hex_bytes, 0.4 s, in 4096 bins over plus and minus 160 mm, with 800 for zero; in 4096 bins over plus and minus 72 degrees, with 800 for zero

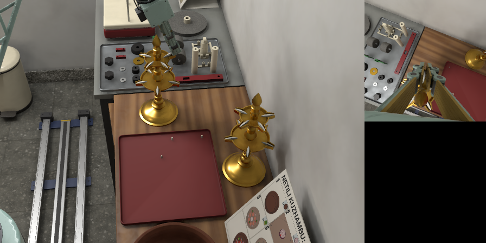R -10 980 1247, 32 94 12, 35 0 -94, 6. Camera 1283, 1 74 68, 100 -2 0

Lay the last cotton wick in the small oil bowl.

7F980481C800800800F5C
